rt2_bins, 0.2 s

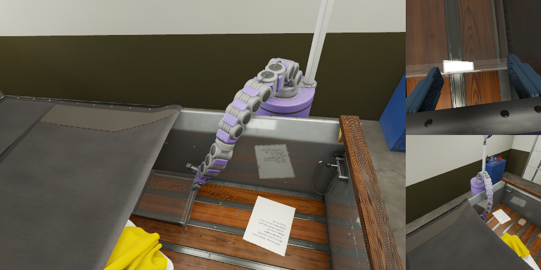R 448 -492 156, -20 -53 -82, -98 4 21, 94. Base. Camera 1202 -205 1309, -69 -17 -71, -14 98 -11

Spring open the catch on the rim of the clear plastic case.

0 119 125 124 127 131 121 0 128 128 128
